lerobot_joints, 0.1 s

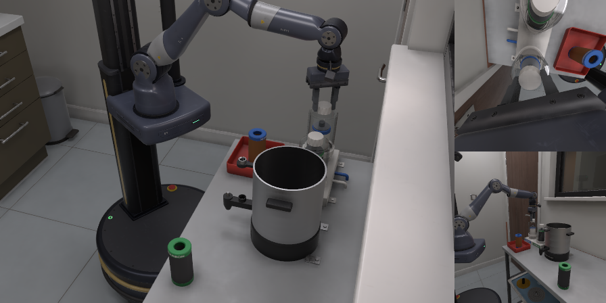R joints -28 50 45 -1 84 -123, 587 277 222, 1 -1 -100, -49 -87 0, 43. Torso joints 497. Base. Camera 1400 -700 957, -65 49 -59, 61 79 -1
{"j1.pos": -27.9, "j2.pos": 50.3, "j3.pos": 45.1, "j4.pos": -0.7, "j5.pos": 84.2, "j6.pos": -122.9, "grip.pos": 39, "t1.pos": 497.1, "forward.pos": 0.0, "left.pos": 0.0, "turn_left.pos": 0.0}

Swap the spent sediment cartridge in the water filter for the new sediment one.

{"j1.pos": -28.0, "j2.pos": 50.5, "j3.pos": 45.2, "j4.pos": -0.7, "j5.pos": 84.0, "j6.pos": -122.8, "grip.pos": 30, "t1.pos": 497.2, "forward.pos": 0.0, "left.pos": 0.1, "turn_left.pos": 0.0}
